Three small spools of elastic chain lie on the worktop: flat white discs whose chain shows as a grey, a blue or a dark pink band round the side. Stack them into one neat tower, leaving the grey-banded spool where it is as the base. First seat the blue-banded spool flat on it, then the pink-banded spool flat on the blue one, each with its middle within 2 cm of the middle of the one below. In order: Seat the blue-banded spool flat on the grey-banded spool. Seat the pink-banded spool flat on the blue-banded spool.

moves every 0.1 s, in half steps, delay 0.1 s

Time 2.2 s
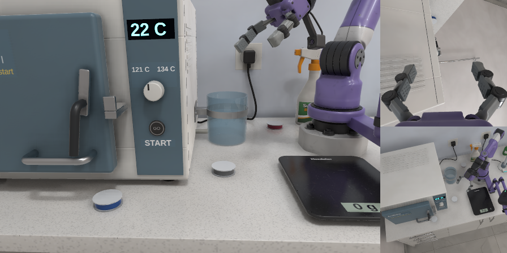C517 R526505379433563460543488410082

hold
R488506492494508496500
R471518482485522489500
R458526472474538483500
R452530461465552478500
R454530456460558475500
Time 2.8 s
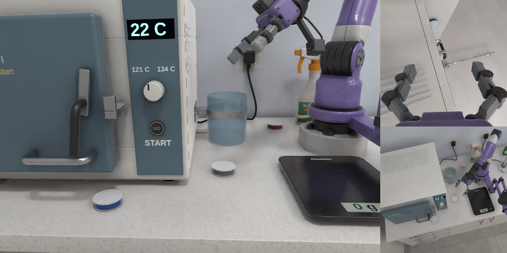C517 R519509374432564465521471407082

R459530456456562477484
R462528459455564479500
R466526460453564480500
R469524461454566482500
R470524463454566482500
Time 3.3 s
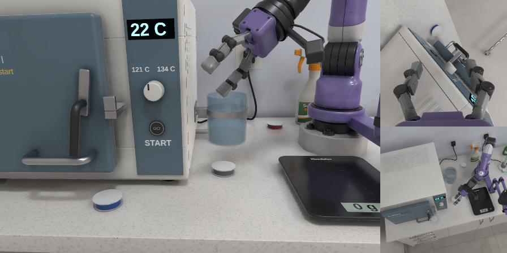C517 R508517362429568479461438432066

R470524465453566485500
R470524465452566487500
R471524466452566489500
R470526469453566491500
R470528469454566493500
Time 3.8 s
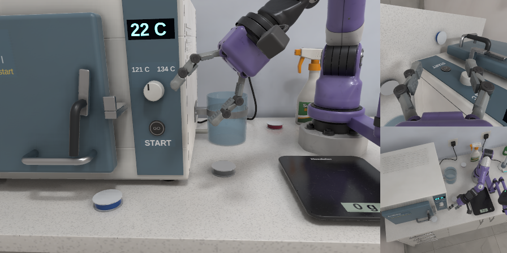C517 R500524353430571493429430499066

R469530472455568495500
R468530474453568495500
R465532478454566497500
R463536483454568499500
R461538490455568501500
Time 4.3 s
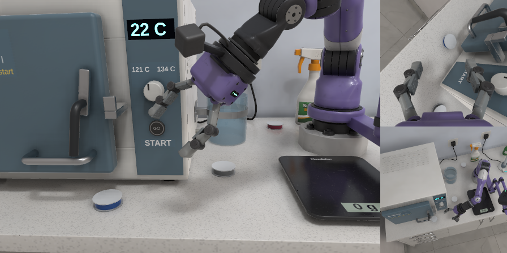C517 R491533346433574506449448569066

R461540499456568503500
R458544508457568505500
R456546520458568504500
R456546531459566506500
R457540533466556507500
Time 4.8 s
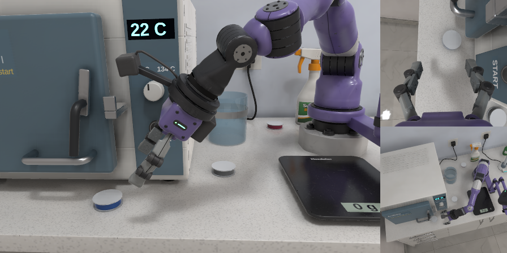C517 R480545348439577518507483598066

R461534527474542506500
R474522517484526504500
hold
R498500501
hold
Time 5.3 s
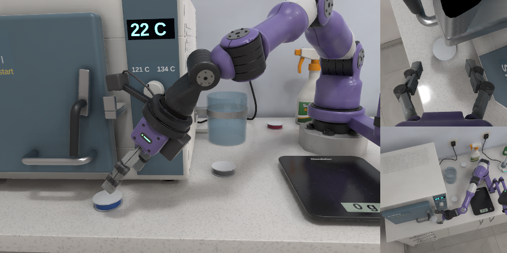C517 R473551353441578522534500594066

R500500500500500500500
R491510504
R478528509
R473540513
R475538512
R480528508
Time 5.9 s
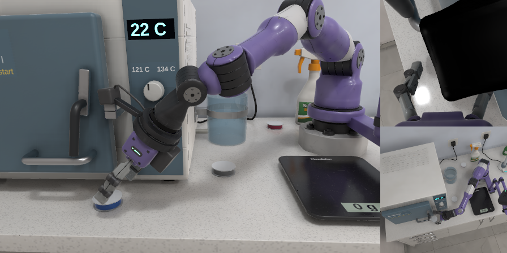C517 R468557355442578522534500594066

R484518504500500500478
R491512504
R494506502
R498502501
hold
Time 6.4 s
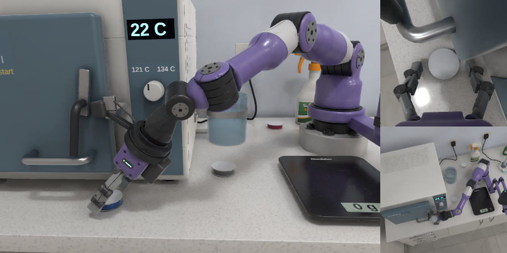C517 R465561356442578522534500594064

R500500500
R500502500500500500496
hold
hold
R525484488500494500500
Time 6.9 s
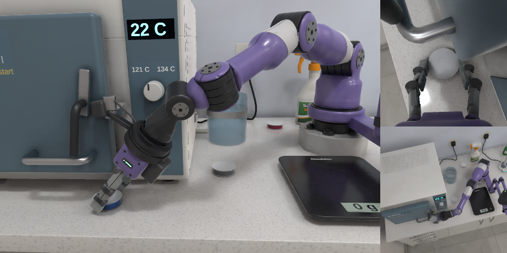C517 R465561356441578522534500594046

R553468476500486500500
R572464469500476500500
R579468466499468498500
R582474467499464498500
R581478471501464497500
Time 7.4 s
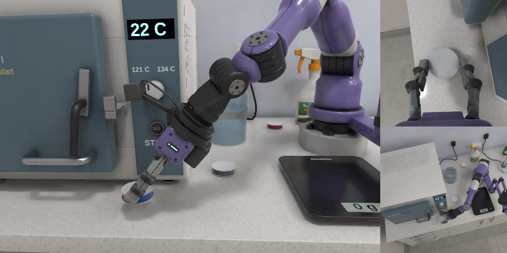C517 R482553349438578509514500599046

R589480485502466499500
R593480505500472500500
R582484542499486498500
R567492574501500497500
R553498593501514497500
